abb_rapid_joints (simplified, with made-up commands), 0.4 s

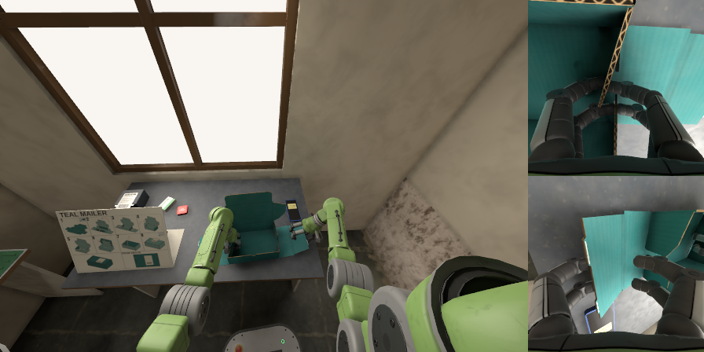R joints 21 -2 50 33 64 -111 -76, 489 -232 44, 1 50 -87, 2 87 50, 41, tips 18 -27 130, 18 30 130, -18 30 131, -18 -28 130. L joints -13 1 38 45 32 -102 -46, 505 101 11, -1 -1 -100, 0 100 -1, 0, tips 16 -8 135, 18 -21 141, -18 -7 129, -18 8 129. Torso joints 798. Base. Camera 111 -12 868, 70 -10 -70, -14 -99 0
T_ROB_R: MoveAbsJ [21.5,-2.4,50.0,32.6,64.0,-110.9,-76.4], v10, fine, tool0;
T_ROB_R: g_MoveTo 41.1;
T_ROB_R: Set_thumb [18.2,-27.3,130.4];
T_ROB_R: Set_index [18.4,29.8,130.2];
T_ROB_R: Set_middle [-18.4,29.7,130.7];
T_ROB_R: Set_ring [-18.4,-28.3,130.1];
T_ROB_L: MoveAbsJ [-12.5,1.4,37.8,45.1,32.3,-102.2,-45.7], v10, fine, tool0;
T_ROB_L: g_MoveTo 0.0;
T_ROB_L: Set_thumb [15.8,-7.9,134.6];
T_ROB_L: Set_index [18.4,-20.9,140.9];
T_ROB_L: Set_middle [-18.4,-6.9,129.1];
T_ROB_L: Set_ring [-18.4,7.9,129.3];
Set_torso [798.2];
Set_base [0.0,0.0,0.0];

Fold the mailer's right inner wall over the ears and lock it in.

T_ROB_R: MoveAbsJ [21.6,-2.5,50.1,32.6,64.1,-111.2,-76.3], v10, fine, tool0;
T_ROB_R: g_MoveTo 42.8;
T_ROB_R: Set_thumb [18.3,-28.9,130.4];
T_ROB_R: Set_index [18.4,30.0,130.3];
T_ROB_R: Set_middle [-18.4,29.5,130.1];
T_ROB_R: Set_ring [-18.4,-30.0,131.0];
T_ROB_L: MoveAbsJ [-12.6,1.3,38.0,45.1,32.3,-102.4,-45.5], v10, fine, tool0;
T_ROB_L: Set_thumb [18.0,-15.4,127.6];
T_ROB_L: Set_index [18.4,-7.5,139.0];
T_ROB_L: Set_middle [-18.4,-0.1,126.0];
T_ROB_L: Set_ring [-18.4,0.8,126.1];
Set_base [0.0,-0.1,0.0];
